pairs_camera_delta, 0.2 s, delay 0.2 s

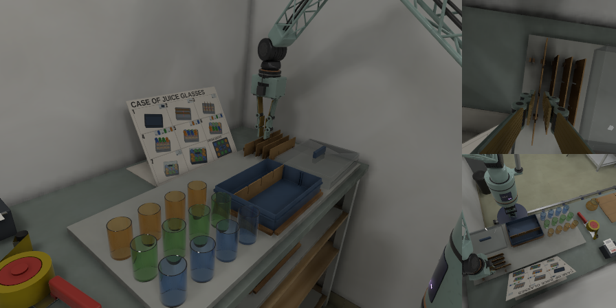R 141 -93 1291, -5 91 40, 77 29 -57, 20. Camera 1363, 5 -91 -40

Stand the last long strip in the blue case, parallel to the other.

position x=-2 y=+18 z=+8 rotation rx=+0.1 ry=+0.0 rz=+0.1
